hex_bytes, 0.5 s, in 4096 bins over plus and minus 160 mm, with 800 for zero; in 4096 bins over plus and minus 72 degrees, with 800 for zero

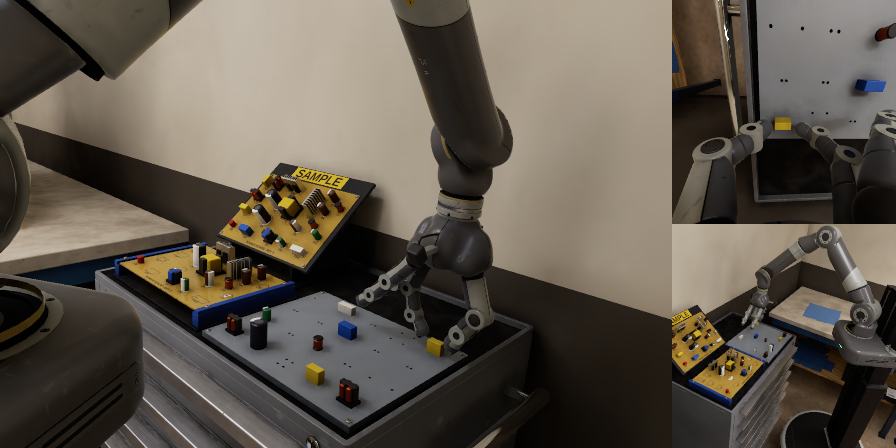R 165 340 702, -5 100 5, -71 -7 70, 30, tips 0 -28 176, 30 120 161, 0 25 178, -30 122 159. Base. Camera 378, 1 26 97, 100 -5 0

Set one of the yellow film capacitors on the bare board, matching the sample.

7FC7F78927F67F8800CCF8008008008007E6817800800800800800800800800800
